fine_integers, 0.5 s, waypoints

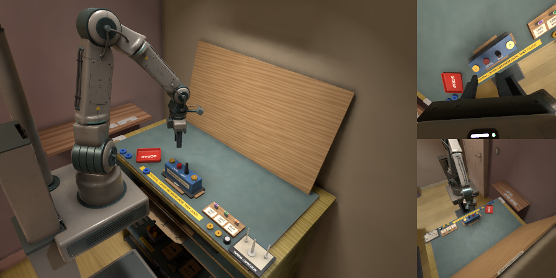R 407 17 1040, 1 1 -100, -47 -88 -1, 38. Base. Camera -179 -739 1700, 59 58 -56, 73 -68 7
40657,1682,104028,-30393,7644,-61,3816,0,0,0

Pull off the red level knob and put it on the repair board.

41216,1414,91249,-30003,8896,-97,3816,-9,0,2
